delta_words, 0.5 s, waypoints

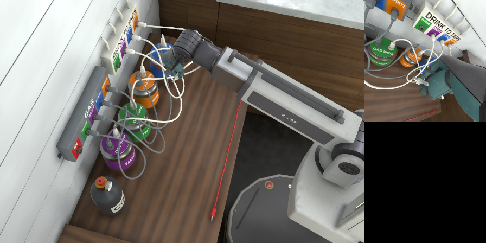R -14 1057 789, 25 97 -7, -64 22 74, 10, tips 15 35 122, 23 60 122, 6 61 123, -8 29 64, -17 31 56. Base. Camera 2155, 0 87 49, 100 0 0

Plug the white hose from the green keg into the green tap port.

R left 81 up 11 away 29 tipnear 2 cw 31 tipleft 13 close 10t502519492i499492498m500488494r500500500l501500501 B500500500
